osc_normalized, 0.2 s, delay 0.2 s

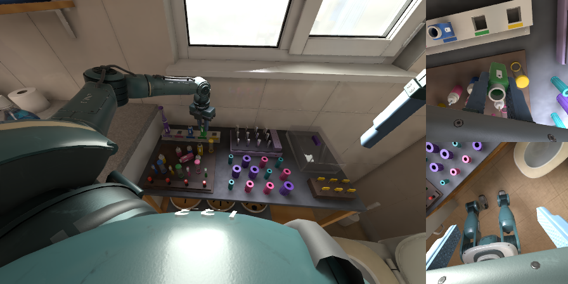R 328 -129 468, 0 0 -100, 0 -100 0, 110. L 527 367 139, 0 0 -100, 5 -100 0, 24. Base. Head 32 47. Camera 97 42 604, 58 36 -73, 53 -85 0

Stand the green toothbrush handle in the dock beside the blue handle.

[0.000, 0.000, 0.000, 0.000, 0.000, 0.000, -1.00, 0.130, 0.119, -0.109, -0.001, 0.000, 0.228, 0.59, 0.000, 0.000, 0.000, 0.000, 0.000]
